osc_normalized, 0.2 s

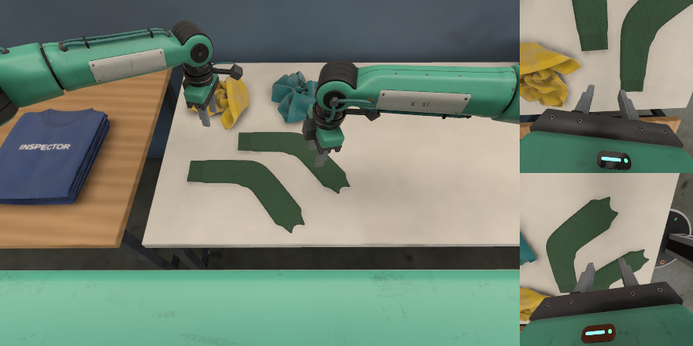R 509 -144 153, 0 0 -100, -99 -17 0, 45. L 643 141 156, 1 -1 -100, -97 24 -1, 46. Base. Head 0 57. Camera 126 -1 665, 54 0 -84, 0 -100 0

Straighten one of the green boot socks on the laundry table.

[0.047, -0.164, -0.142, 0.008, 0.005, 0.184, 0.18, 0.062, -0.155, -0.134, 0.014, 0.003, 0.116, 0.17, 0.000, 0.000, 0.000, 0.000, 0.000]
